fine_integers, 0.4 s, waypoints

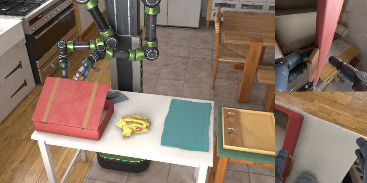R 242 -361 137, 17 0 -99, -89 -42 -16, 126, tips 0 -75 146, 12 74 147, -12 74 147. L 403 -182 259, 60 -43 -68, 75 0 66, 27, tips 0 23 145, 12 -22 147, -12 -22 147. Base. Camera 1875 528 1232, -81 -18 -56, -21 98 -1
24223,-36070,13714,-25666,16333,-2246,12610,0,-7485,14559,1152,7364,14674,-1152,7364,14674,40291,-18163,25932,17840,15031,2535,2749,0,2294,14530,1151,-2174,14666,-1152,-2156,14654,0,0,0

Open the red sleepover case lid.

24233,-36042,13723,-25720,16359,-2221,12610,0,-7483,14560,1151,7360,14675,-1152,7360,14675,44727,-18182,31191,18372,16094,1184,2692,0,2296,14553,1151,-2118,14592,-1152,-1849,14541,51,-13,5
